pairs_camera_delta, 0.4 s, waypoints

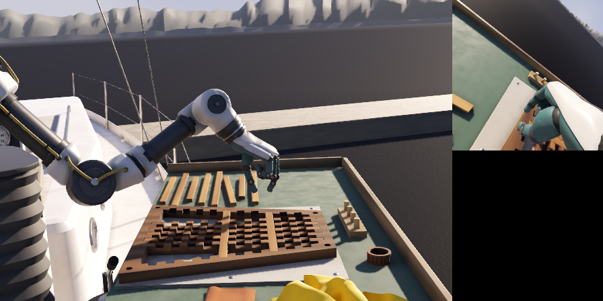R 84 84 1340, 6 97 24, 100 -4 -6, 10, tips 15 29 125, 15 64 125, 6 44 74, -10 41 66, -22 39 59. Base. Camera 448, -5 -98 -21

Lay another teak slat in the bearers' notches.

position x=-6 y=-33 z=+152 rotation rx=-0.8 ry=-0.3 rz=-0.5 grip=-1 thumb thumb_x=+0 thumb_y=+0 thumb_z=+0 index index_x=-1 index_y=+0 index_z=+0 middle middle_x=+0 middle_y=+0 middle_z=+1 ring ring_x=+0 ring_y=+0 ring_z=+0 little little_x=+1 little_y=+0 little_z=-1 | base forward=+0 left=+0 turn_left=+0.0
